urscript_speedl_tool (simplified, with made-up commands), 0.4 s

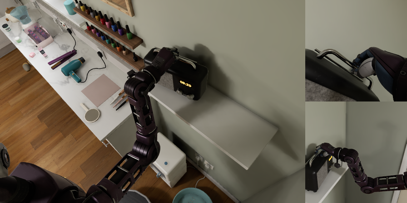R 3 530 539, 55 58 60, 41 -81 41, 0, tips 10 31 104, 20 42 103, 4 42 104, -9 36 47, -18 35 43. Camera 711, -12 83 54, 99 14 0

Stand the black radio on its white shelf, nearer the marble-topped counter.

speedl(in_tool([-0.001, -0.006, 0.010, 0.00, 0.00, 0.00]), a=5)
rq_move(255)
set_thumb([-0.005, -0.036, 0.024])
set_index([0.000, 0.004, 0.002])
set_middle([0.001, 0.012, 0.008])
set_ring([0.000, 0.000, 0.000])
set_little([0.000, 0.000, 0.000])
